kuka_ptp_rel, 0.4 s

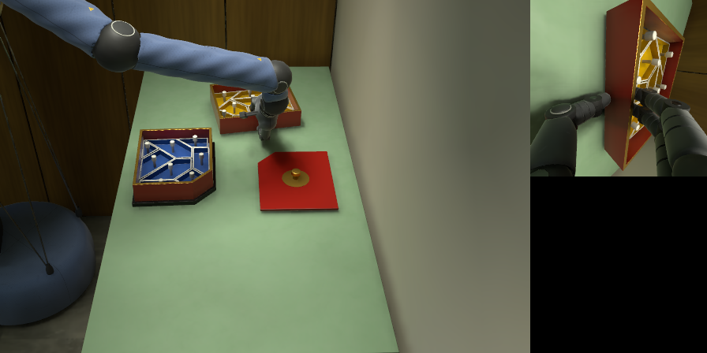R joints 61 37 -76 47 -66 31 7, 903 -303 843, 1 71 -71, 1 71 71, 26, tips 0 -25 176, 15 24 178, -15 24 178. Torso joints 882. Base. Camera 520 -1939 1955, 19 76 -62, 97 -23 2

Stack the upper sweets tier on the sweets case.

PTP_REL {A1 -0.03, A2 -0.01, A3 -0.03, A4 -0.08, A5 0.02, A6 0.05, A7 -0.08}
GRIP(15.4)
SET_thumb({thumb_x 0.0, thumb_y 4.8, thumb_z 0.0})
SET_index({index_x 0.0, index_y -5.4, index_z 0.8})
SET_middle({middle_x 0.0, middle_y -6.0, middle_z 0.0})
